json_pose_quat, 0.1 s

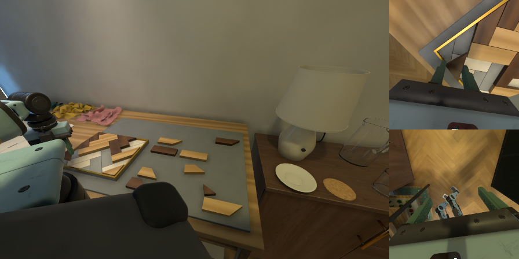R 286 -401 148, 1 -1 -100, -57 -82 0, 110. L -7 710 74, 0 0 -100, 100 -10 1, 38. Base. Head 55 32. Camera 174 74 446, 49 69 -53, 82 -57 0
{"right": {"position": [0.286, -0.401, 0.148], "rotation": [0.002, 0.954, -0.300, 0.007], "gripper": 0.110}, "left": {"position": [-0.007, 0.710, 0.074], "rotation": [0.003, 0.740, 0.672, 0.000], "gripper": 0.038}, "base": [0.000, 0.000, 0.000], "head": [0.961, 0.559]}

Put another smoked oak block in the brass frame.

{"left": {"position": [-0.026, 0.726, 0.071], "rotation": [-0.001, 0.731, 0.682, -0.001], "gripper": 0.000}, "head": [0.959, 0.559]}
